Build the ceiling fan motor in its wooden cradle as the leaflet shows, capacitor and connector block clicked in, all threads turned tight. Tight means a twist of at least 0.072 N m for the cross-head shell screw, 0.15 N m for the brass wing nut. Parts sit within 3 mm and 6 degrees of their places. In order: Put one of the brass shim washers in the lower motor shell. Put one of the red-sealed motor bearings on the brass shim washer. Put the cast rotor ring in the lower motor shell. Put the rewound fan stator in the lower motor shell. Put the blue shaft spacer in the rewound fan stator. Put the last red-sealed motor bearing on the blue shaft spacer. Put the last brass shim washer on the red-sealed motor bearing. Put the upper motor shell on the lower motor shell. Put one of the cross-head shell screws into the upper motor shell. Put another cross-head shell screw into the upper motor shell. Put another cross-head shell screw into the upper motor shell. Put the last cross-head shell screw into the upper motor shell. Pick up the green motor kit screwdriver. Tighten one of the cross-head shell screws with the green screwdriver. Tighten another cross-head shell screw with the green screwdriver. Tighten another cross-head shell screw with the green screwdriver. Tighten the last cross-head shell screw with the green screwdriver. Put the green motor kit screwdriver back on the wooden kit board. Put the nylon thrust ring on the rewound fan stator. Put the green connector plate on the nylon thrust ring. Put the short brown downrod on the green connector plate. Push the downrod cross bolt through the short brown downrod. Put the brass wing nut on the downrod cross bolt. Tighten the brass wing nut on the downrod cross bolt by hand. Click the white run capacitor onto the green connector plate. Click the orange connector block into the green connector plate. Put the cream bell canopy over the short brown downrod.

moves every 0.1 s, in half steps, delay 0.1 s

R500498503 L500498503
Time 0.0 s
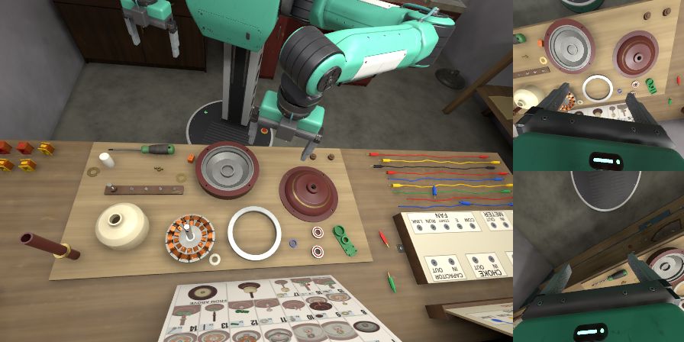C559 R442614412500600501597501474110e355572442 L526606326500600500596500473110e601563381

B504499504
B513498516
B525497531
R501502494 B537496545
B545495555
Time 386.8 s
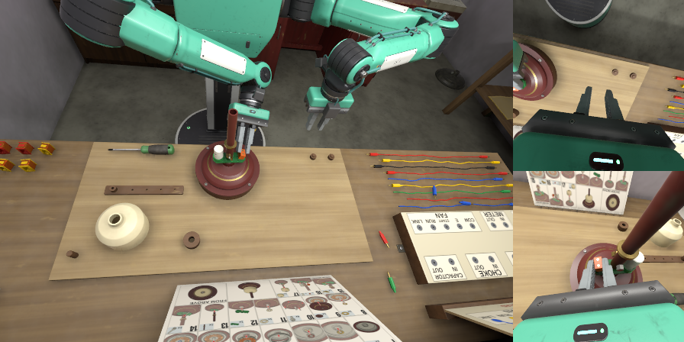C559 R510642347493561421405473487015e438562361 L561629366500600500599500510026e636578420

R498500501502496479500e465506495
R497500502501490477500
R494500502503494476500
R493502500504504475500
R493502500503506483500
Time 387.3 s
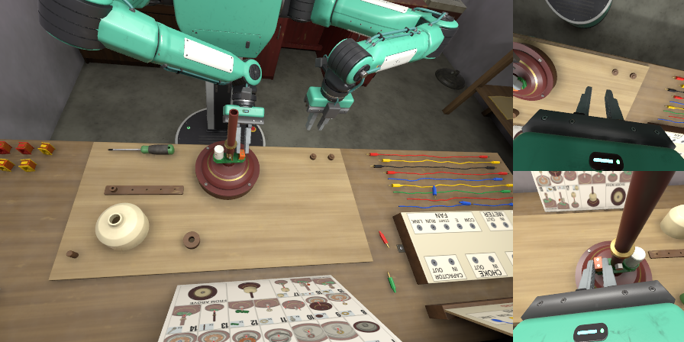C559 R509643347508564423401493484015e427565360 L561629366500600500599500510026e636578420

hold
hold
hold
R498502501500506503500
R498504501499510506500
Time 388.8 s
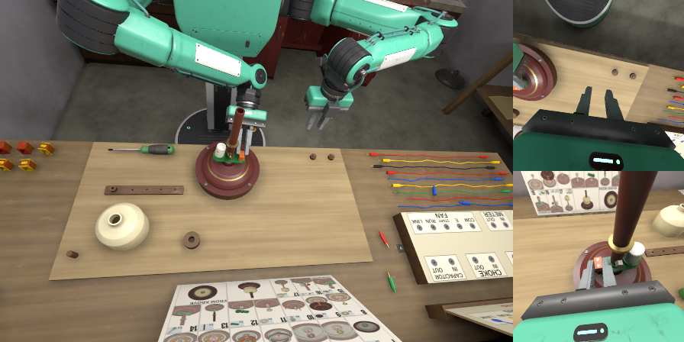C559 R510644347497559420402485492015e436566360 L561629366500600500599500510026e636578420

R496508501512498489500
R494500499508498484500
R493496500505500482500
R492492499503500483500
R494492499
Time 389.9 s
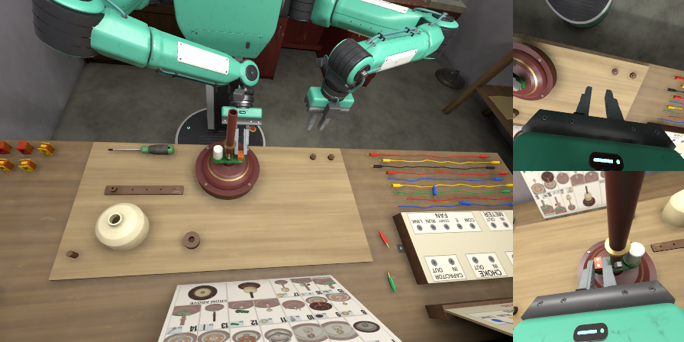C559 R509643346507565424400500491015e426567359 L561629366500600500599500510026e636578420

R500498503497500500510
R500500503498500501504
hold
hold
hold
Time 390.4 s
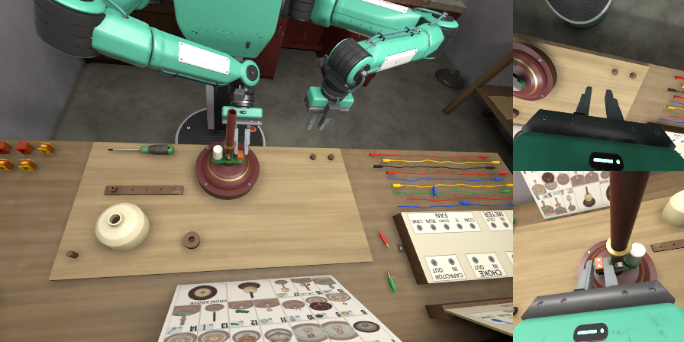C559 R509643346507564423400499491019e427567359 L561629366500600500599500510026e636578420

hold
R496476530e502482503
R493452556e506464508
R488438567500496500500
R479438557500492500500
R452446519502486499500
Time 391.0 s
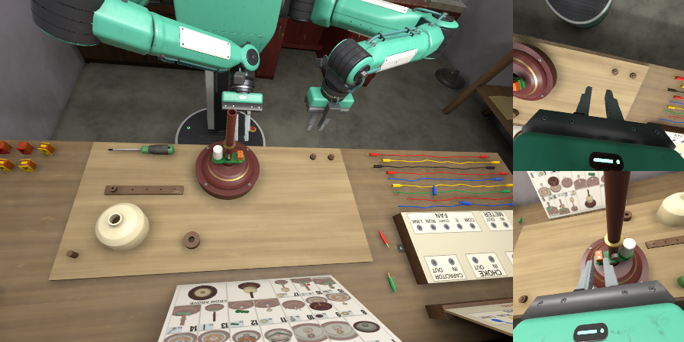C559 R507634357508564424401499489019e425559362 L561629366500600500599500510026e636578420

R425458480503480500535e370470523
R409472454503476500500e339482535
R410484446501476502500e337498544
R411492440501476502500e343512555
R413496436501474502500e351520566
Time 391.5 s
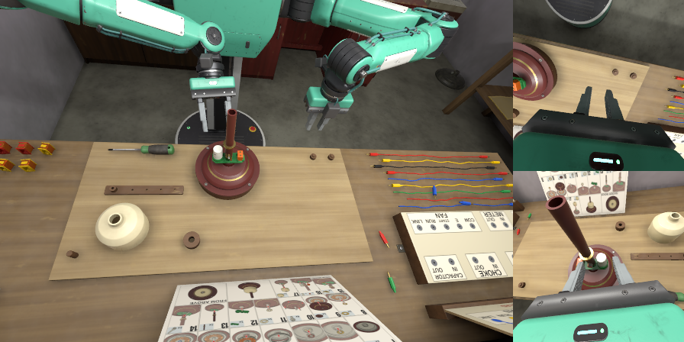C559 R487625349522566428405499469054e386556372 L561629366500600500599500510026e636578420

R415502438501476502500e370526569
R413506436503476500500e385526574
R416510437503476500500e403524571
R416512437501476502500
R417514438501474502500e435532558
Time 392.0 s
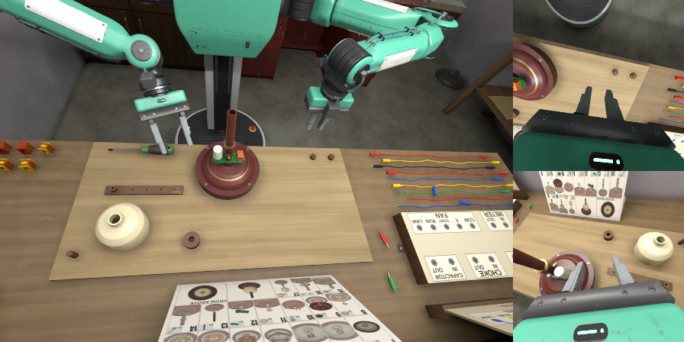C559 R465627331538568437414499448054e356562391 L561629366500600500599500510026e636578420

R419516437502474503500e449538546
R421520436502476503500e461540532
R419522434501476502500e470544524
R421526436501474502500e480540514
R425530438501474502500
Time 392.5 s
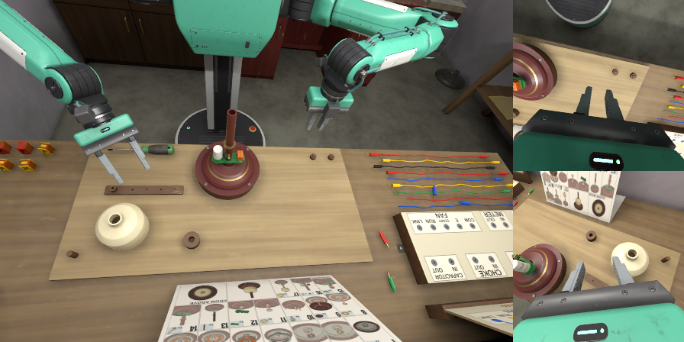C559 R443633313550570448428500430054e345573400 L561629366500600500599500510026e636578420

R438530443501478502500
R454530452501482502500
R477524467498486501500
R495516482498492501500
R501508494
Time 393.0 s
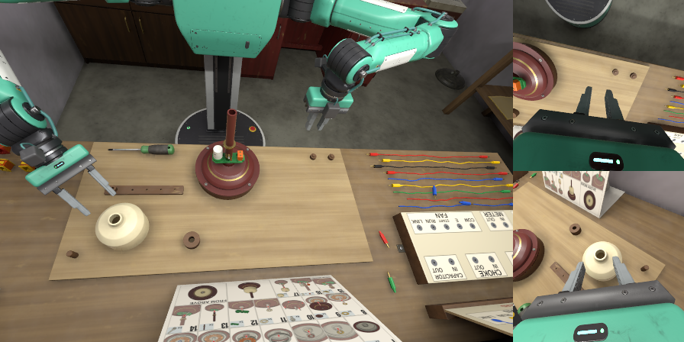C559 R430641299558570458441500419054e346581397 L561629366500600500599500510026e636578420

hold
R502498503500500500500
hold
R501498502
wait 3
R502496503
hold
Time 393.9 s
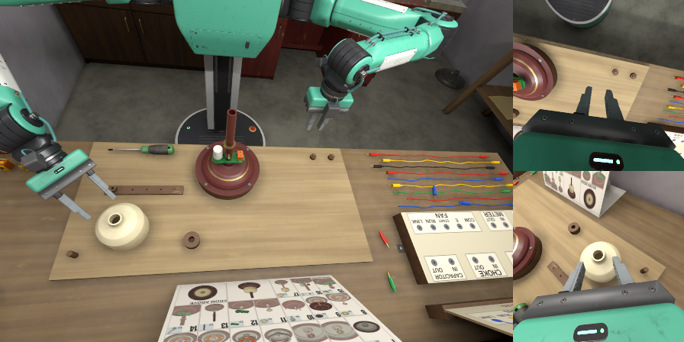C559 R431642299558570459442500419054e347581397 L561629366500600500599500510026e636578420

hold
R501498502
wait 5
R514512492
R526526484
R529532482
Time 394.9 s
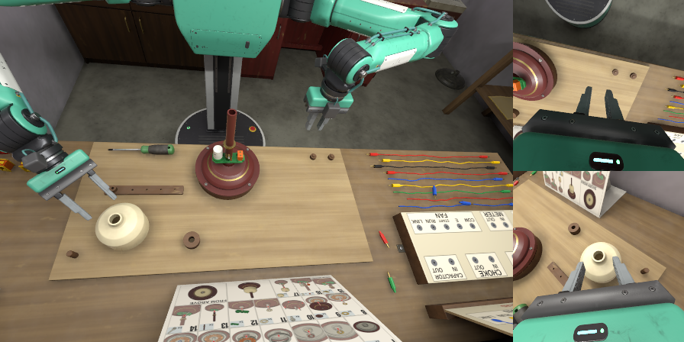C559 R433643298558570459442500419054e349582394 L561629366500600500599500510026e636578420

R524526485
R516516491
R511508495
R506502498
R503502500
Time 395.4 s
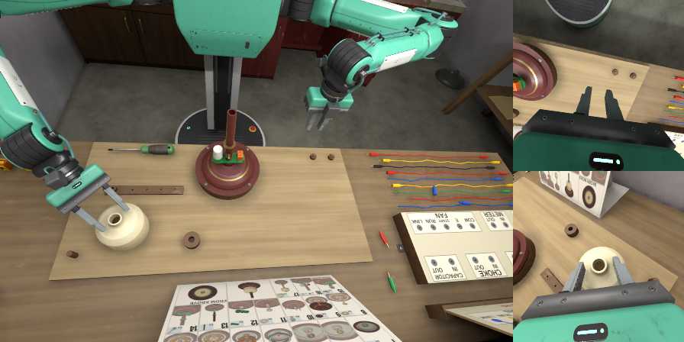C559 R438649294558570459442500419054e352583390 L561629366500600500599500510026e636578420

hold
hold
R500496503500498500460
R500496503500498500460
R500498503500500500460
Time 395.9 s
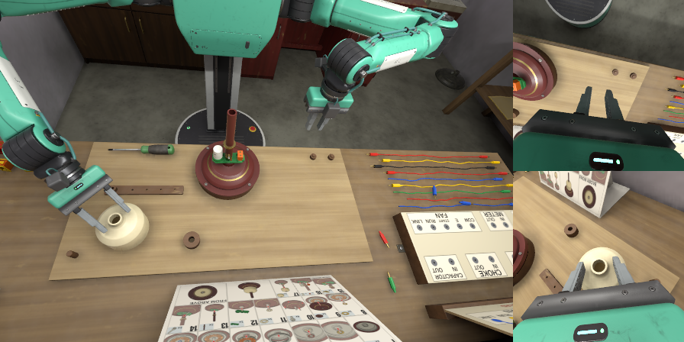C559 R438649294558570459442500418038e352584390 L561629366500600500599500510026e636578420

R501498502500500500490
R501498502500500500490
R501498502498500501490
hold
hold
hold
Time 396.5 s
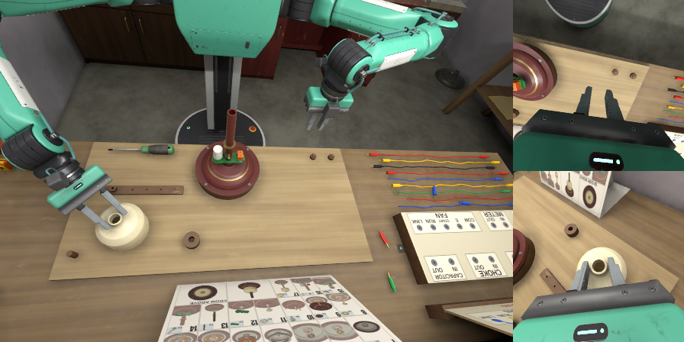C559 R438649294558571459443500418035e352584390 L561629366500600500599500510026e636578420

hold
R503464505
R507430507e499462506
R515404514500500500500
R525398522
R533398526
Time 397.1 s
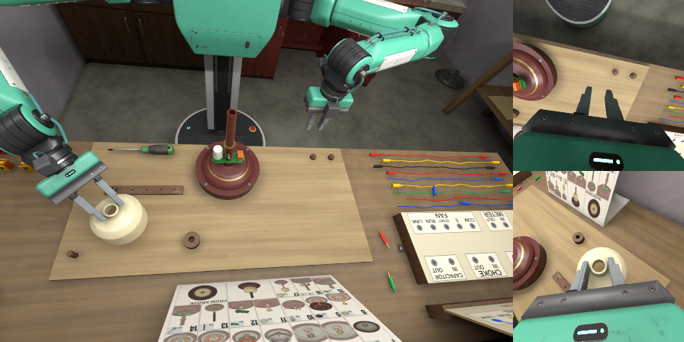C559 R441632297558571459442500418035e352575392 L561629366500600500599500510026e636578420

R539402531
R544408535
R548410537e514454500
R554412542e516450501
R557418546e517452500
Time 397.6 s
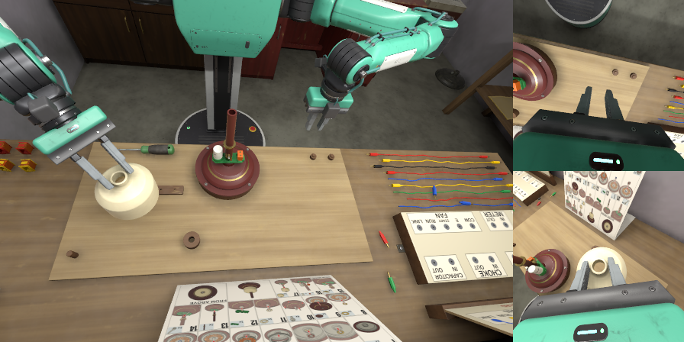C559 R453607306558571459442500418035e353563394 L561629366500600500599500510026e636578420

R559422549e520454498
R562424549e525452497
R566428552
R568432555
R571436555
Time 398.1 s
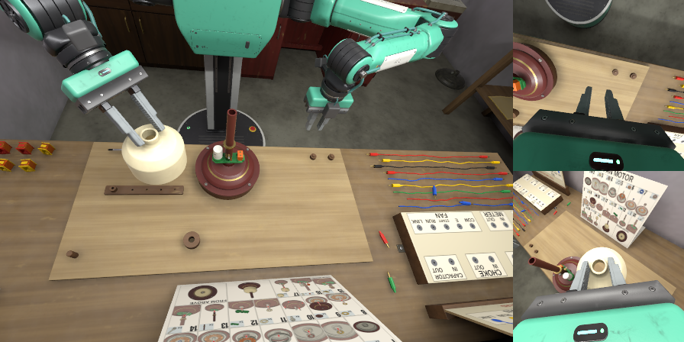C559 R469588319557571459442500418035e360549394 L561629366500600500599500510026e636578420

R572442557
R574446560e544446496
R578450562500500497500e548444498
R579458564
R579468564
